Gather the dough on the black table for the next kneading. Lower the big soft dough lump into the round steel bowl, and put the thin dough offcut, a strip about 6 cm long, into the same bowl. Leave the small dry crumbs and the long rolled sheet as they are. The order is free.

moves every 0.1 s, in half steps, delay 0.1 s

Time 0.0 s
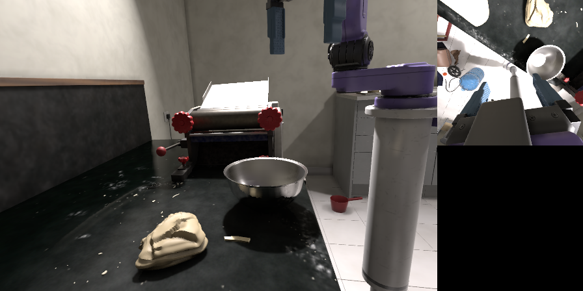C514 R534488351500600500446500584094e578414399

hold
R491508503500498500500
R477520508500494500500
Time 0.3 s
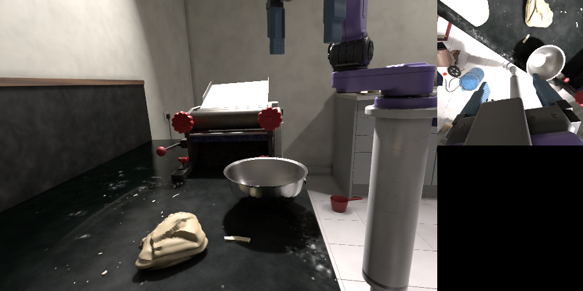C514 R534489351500600500446500584094e578414399

R459536517500488500500
R440552523500482500500
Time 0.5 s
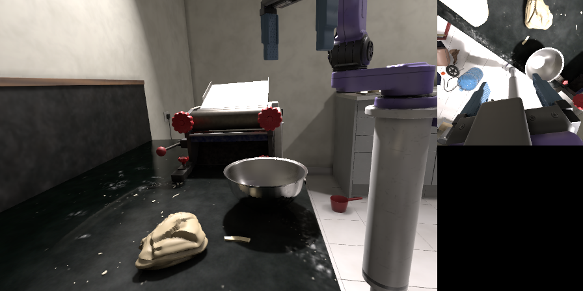C514 R527494354500600500440500580094e575414398

R429562527500480500500
R423566529500478500500
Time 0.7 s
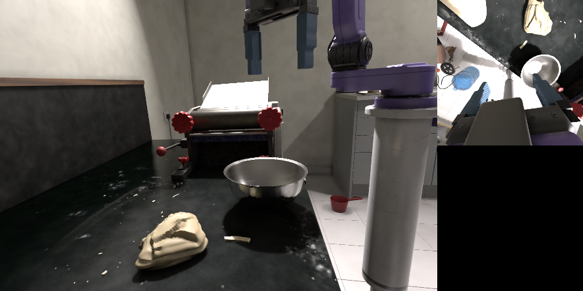C514 R519501357501600500434500575094e569416395

R422568530500478500500
R423566529501478502500
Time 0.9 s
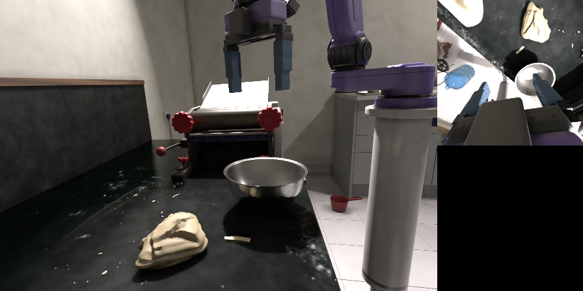C514 R513507360501600500429501571094e561419393

R423568529499478503500
R425570529499480503500
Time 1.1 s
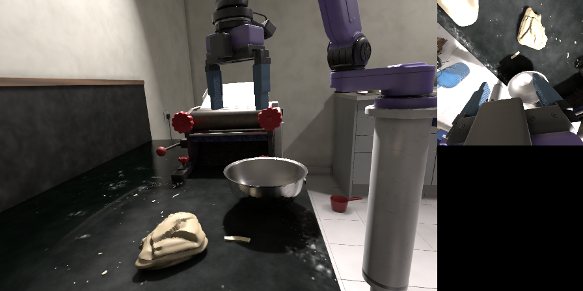C514 R504515363501600500423500564094e554422392

R428574530501480502500
R431576527500478500500
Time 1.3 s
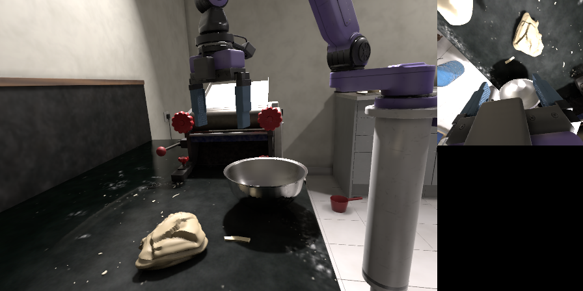C514 R496523366500600500419500558094e545427391

R435580525500478500500
R440584523501478502500
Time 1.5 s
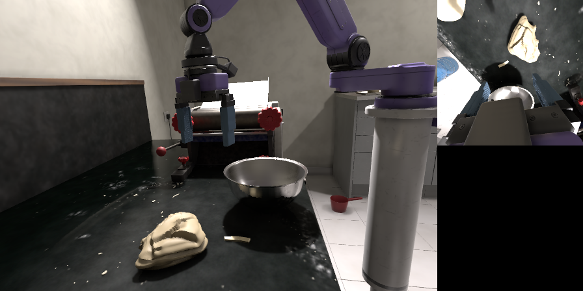C514 R489532369501600500414501551094e537434390

R445586519501478502500
R453584517499478503500
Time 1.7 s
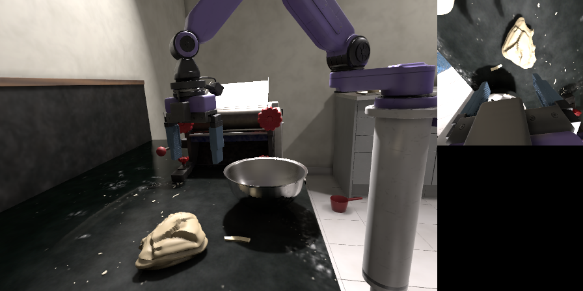C514 R482542372501600500410500543094e530442390

R464570513499480503500
R475550509500486500500
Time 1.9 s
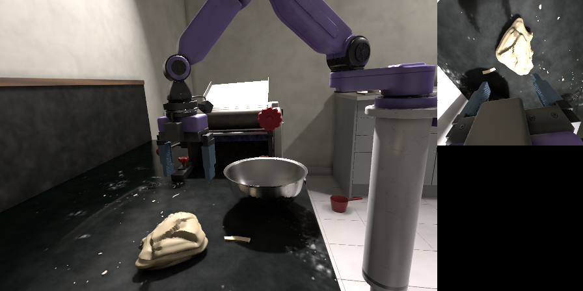C514 R478552374500600500406500535094e525448390

R488528502
R496510501501498502500
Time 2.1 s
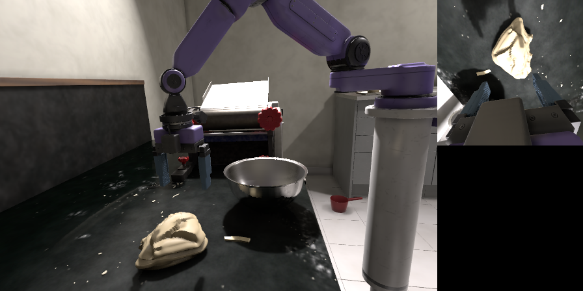C514 R477554374500600500406500533094e523451389

hold
R500500500500500500500
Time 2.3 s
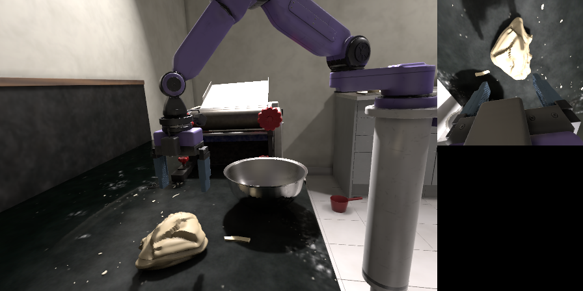C514 R477554374500600500406500533094e523451389

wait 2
R496506495
R488518489
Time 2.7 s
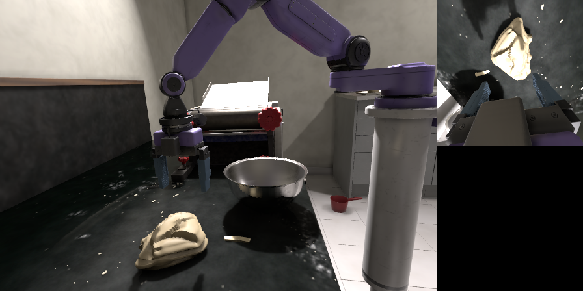C514 R476555374500600500406500533094e523452389

R477536483
R467550478
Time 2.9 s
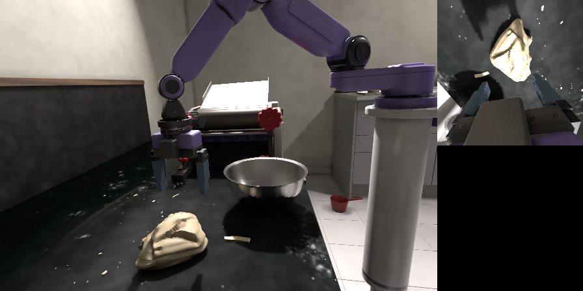C514 R475557372500600500406500533094e521456388

R471558478
R483560487
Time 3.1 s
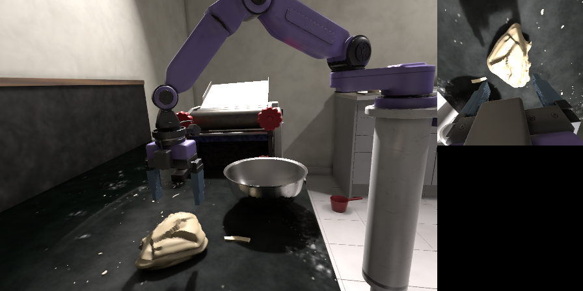C514 R470565369500600500406500533094e518463385

R492554494e489552498
R497546497
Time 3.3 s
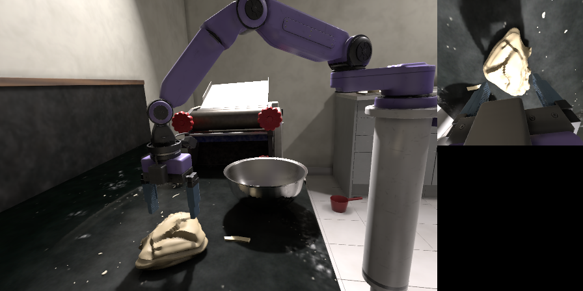C514 R469570369500600500406500533094e516469385

R500538500
R500536500
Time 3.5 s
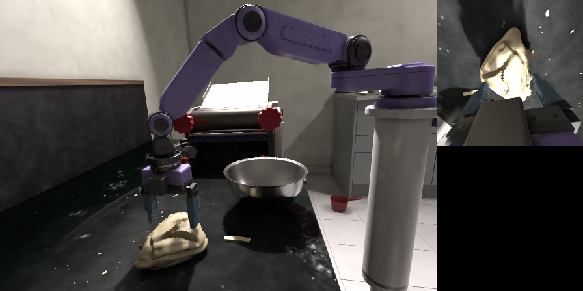C514 R469575368500600500406500533094e516473384

R498534501
R499534503
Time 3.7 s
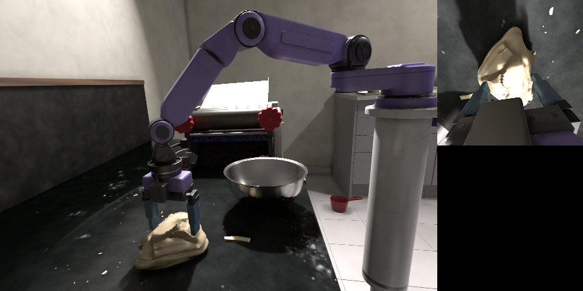C514 R469579368501600500406501533094e515475384

R501530502
hold
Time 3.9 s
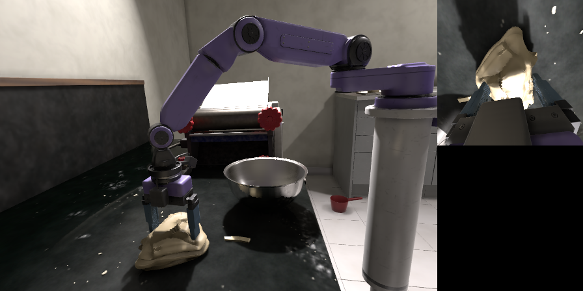C514 R469580368501600500406501533094e515477384

hold
R503518503501500504460
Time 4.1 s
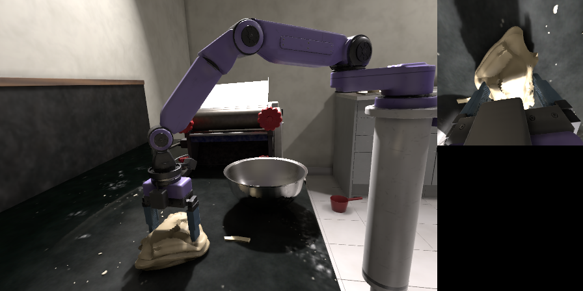C514 R469580368501600499406501533094e515477384

R503516503501500504490
R501516502501500502490
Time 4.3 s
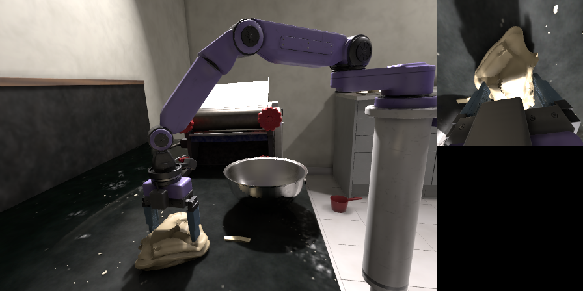C514 R469580368501600499405501533094e515477384

R501516502503500501490
R501514504503500503490
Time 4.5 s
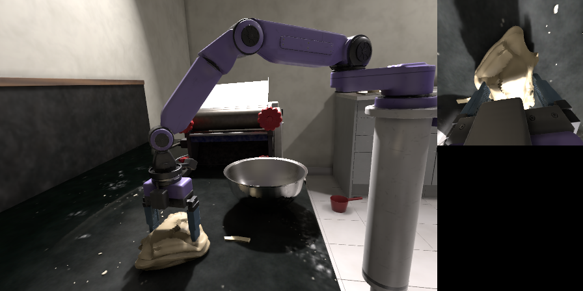C514 R469581368501600499405502533085e515477384

R503514503501500504490
R503514501501502502490
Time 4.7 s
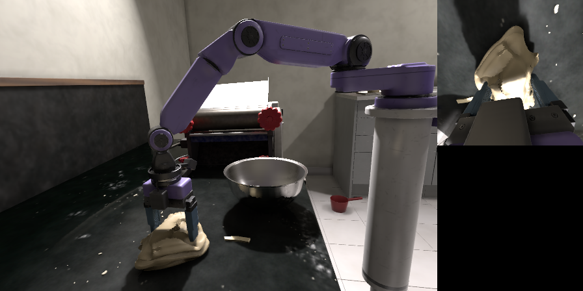C514 R469581368501600499405501532085e515477384

R501514502
R501514504501500502490
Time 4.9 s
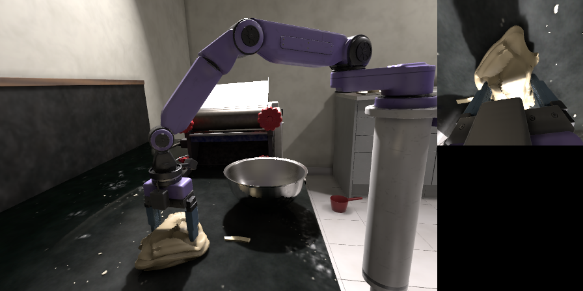C514 R469581368501600499406501533077e515477384

R501514504501500502490
R503514501503500501490
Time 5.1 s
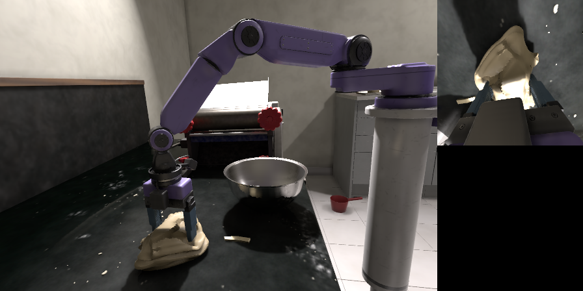C514 R469581368501600499406501533077e515477384

hold
hold
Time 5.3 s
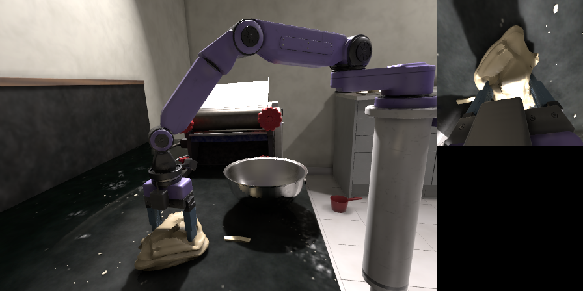C514 R469581368501600500406501533070e515477384

R501514504501500502490
R501514504501500502490
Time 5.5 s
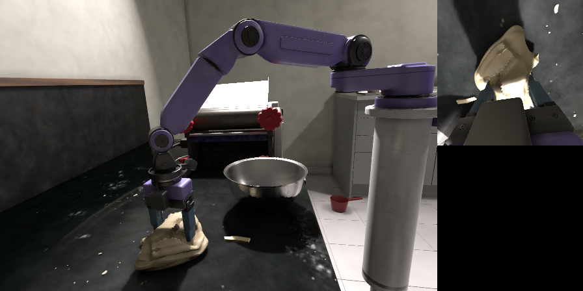C514 R469581368501600500406501533064e515477384

R503514503501500502490
R503512503501500502490
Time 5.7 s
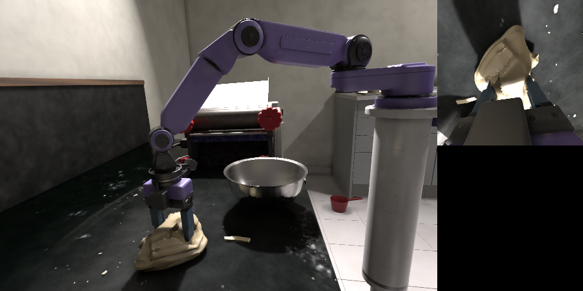C514 R469581368500600500405501533058e515477384

R501514504501500502490
R501514502500500500490
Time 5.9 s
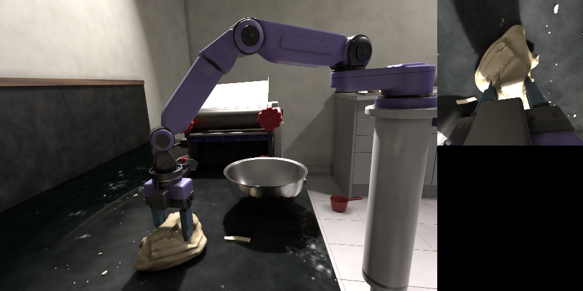C514 R469581368500600499405500533052e515477384

R501514502502500499490
R501514504503500501490
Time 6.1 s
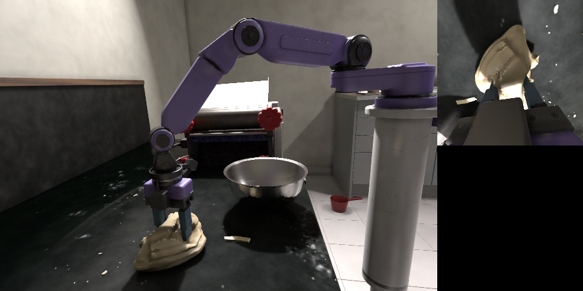C514 R469581368501600499405501533048e515477384

R503514503501500502490
R503514503500502500490
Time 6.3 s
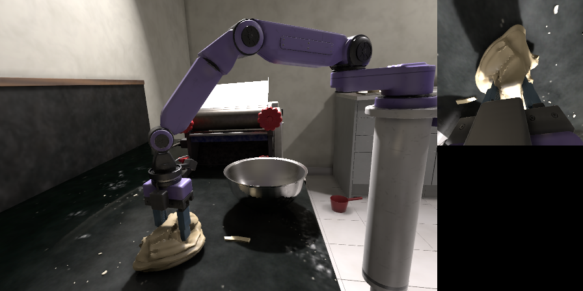C514 R469581368500600500405500532043e515477384

R501514504500502500490
R501514504503500501490
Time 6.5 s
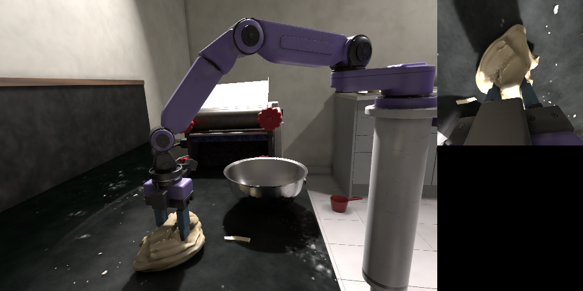C514 R469581368501600499406501533039e515477384

R503514503503500501490
R503514503500500500490
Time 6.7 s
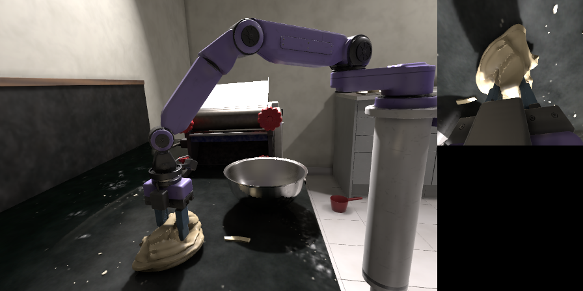C514 R469581368500600500406500533036e515477384

R501502504500500500490
R501484504500500500490
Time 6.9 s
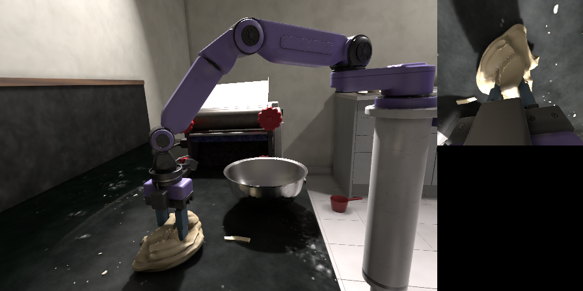C514 R469580368500600499406501533032e515476384

R501464502501502502490
R498444501501504502490
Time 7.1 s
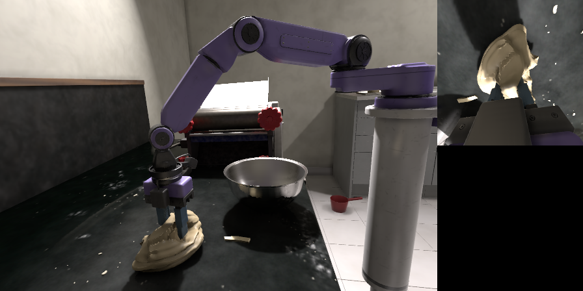C514 R469578368501600500406501533029e515474384

R497420499501510502490
R500398500500518500490
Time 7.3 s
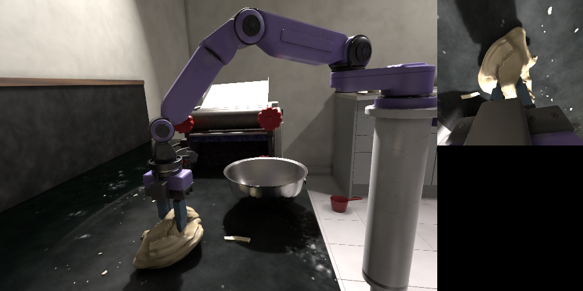C514 R469572369500600500406500535026e517467385

R500388500500526500490
R503390503500530500490
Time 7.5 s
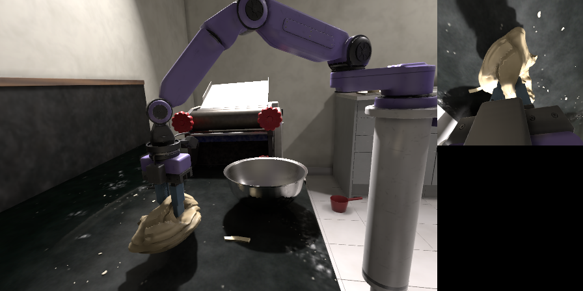C514 R469560369500600500410500543023e520458386

R519402510500532500490
R536416523500536500490
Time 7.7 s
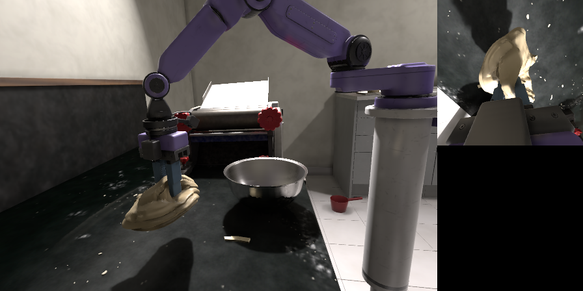C514 R471547370500600500417500556021e523450387

R556436538500536500490
R572456547500534500490
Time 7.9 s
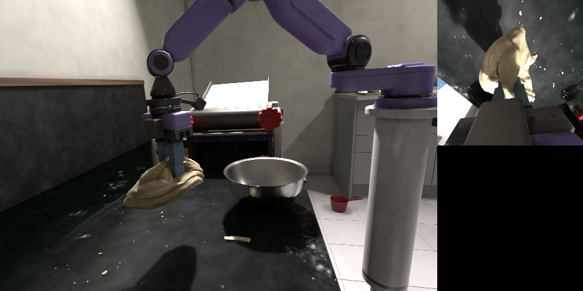C514 R475541372499600500424500565019e529442391

R585474553499530498490
R588486556499526498500
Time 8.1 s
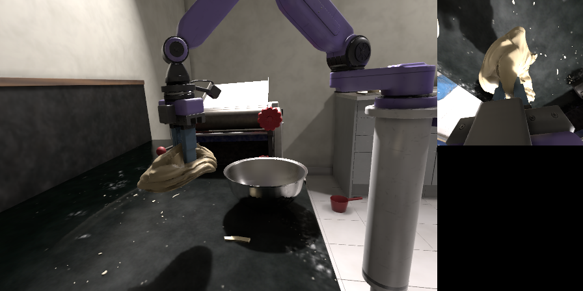C514 R484537378499600500433500574017e535435395

R588494558502526499491
R588500558502526499491
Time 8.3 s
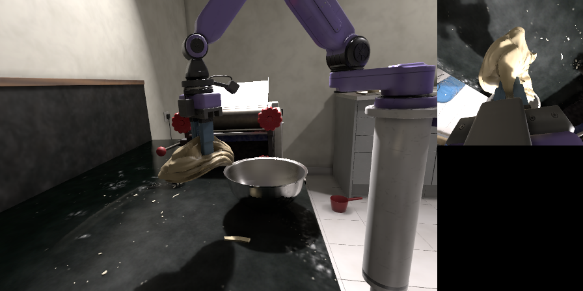C514 R494536384500600500441500581016e541430399

R588502556499526498492
R588502558499528498500e541468526
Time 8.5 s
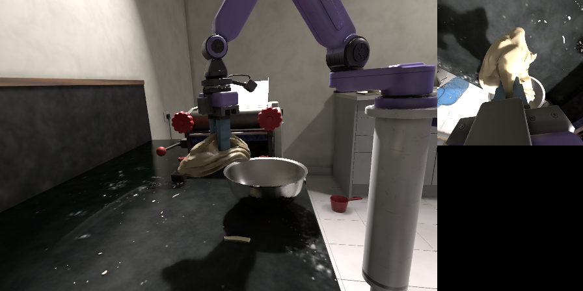C514 R504537391500600500449500586016e546426403

R588500556500526500500e537470521
R584500551500524500500
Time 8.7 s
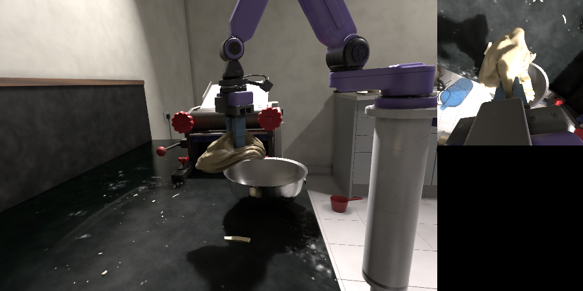C514 R514538397500600500459500591015e550422405

R568500542502520499500
R547500532502516499500
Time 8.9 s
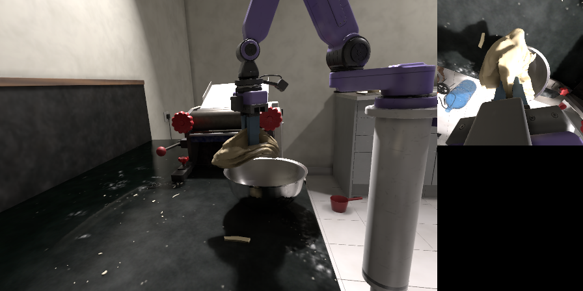C514 R524538403500600500469500595015e554420407

R526498518
R509496507499502498500
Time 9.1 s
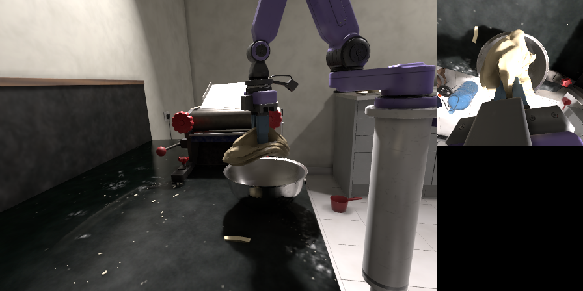C514 R527539405500600500473500596015e555420409

hold
R499496498500500500500
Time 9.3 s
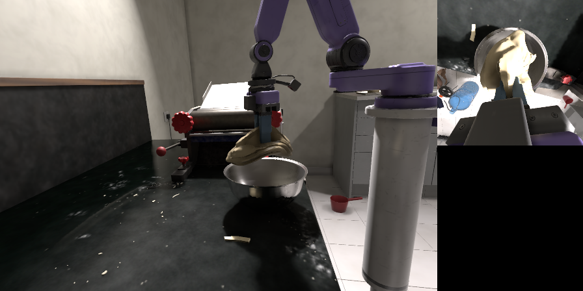C514 R528539406500600500473500596014e555420409

hold
hold
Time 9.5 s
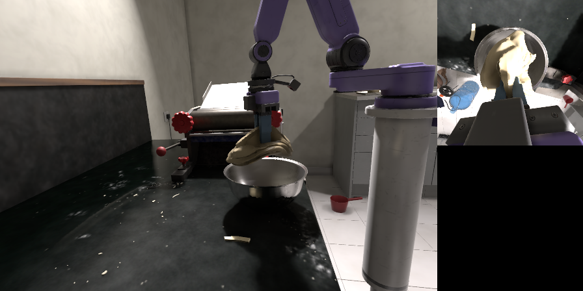C514 R528539406500600500473500596014e555420409

hold
R500498500
R500514500
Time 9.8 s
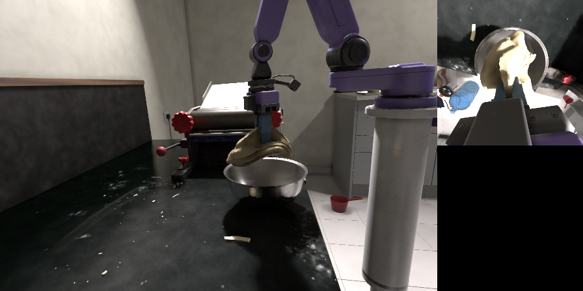C514 R528539406500600500473500596014e555420409

R500532500
R500550500
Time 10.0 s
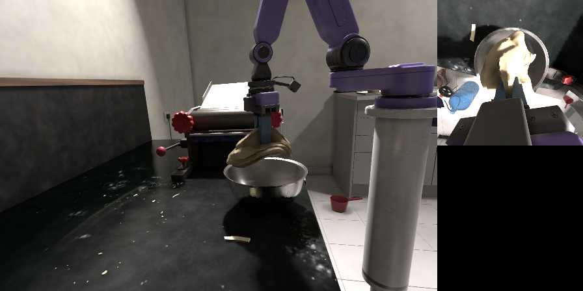C514 R528541406500600500473500596014e550422408

R500564500
R500570500
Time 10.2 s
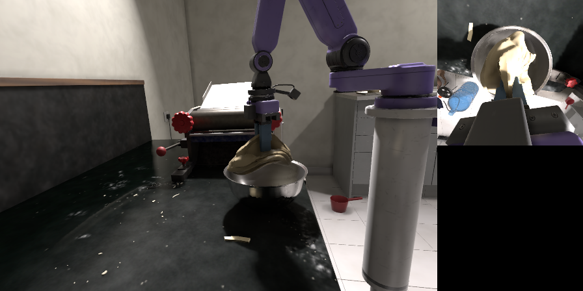C514 R528548406500600500473500596014e542427407

R500566500
R500554500
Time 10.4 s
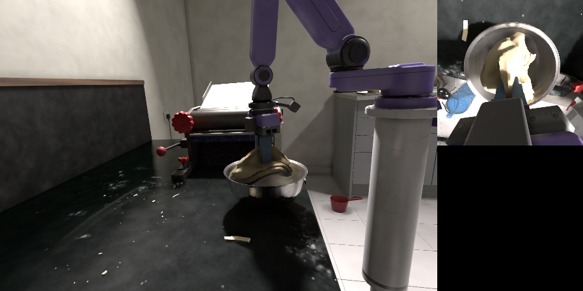C514 R528557406500600500473500596014e534434406

R500542500
R500538500
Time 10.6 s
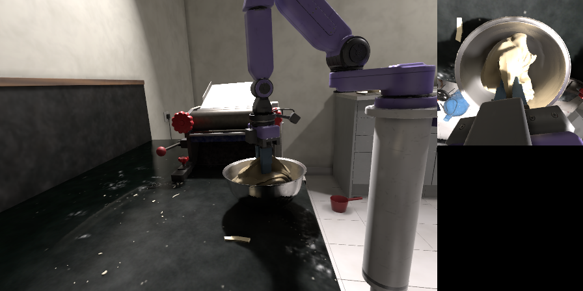C514 R528564406500600500473500596014e529439406

R499538503
R499536503
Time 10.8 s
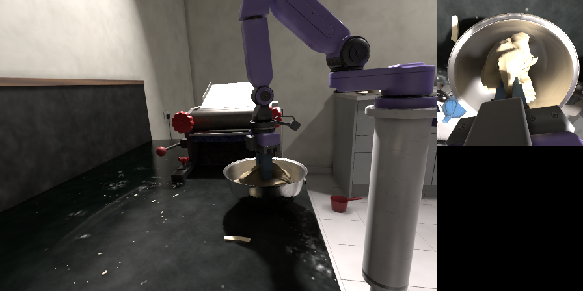C514 R528567405500600500473500596014e526444405

R499532503
R500520500
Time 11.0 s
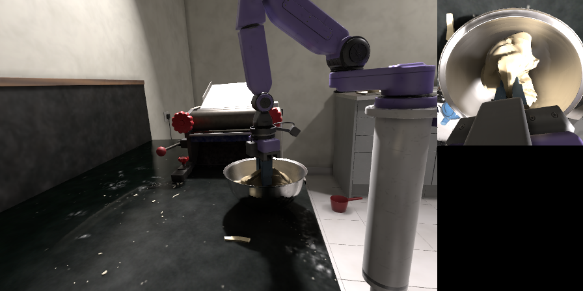C514 R528571406500600500473500596014e524447405

hold
hold
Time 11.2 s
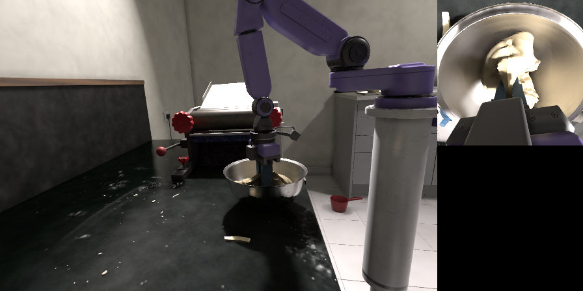C514 R528572405500600500473500596014e523448405

hold
R499504503500500500540
R499502503500500500540
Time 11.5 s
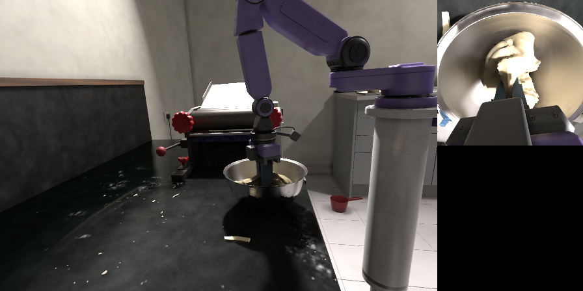C514 R528572405500600500473500596014e523448405

R501500502500500500540
R500498500500500500540
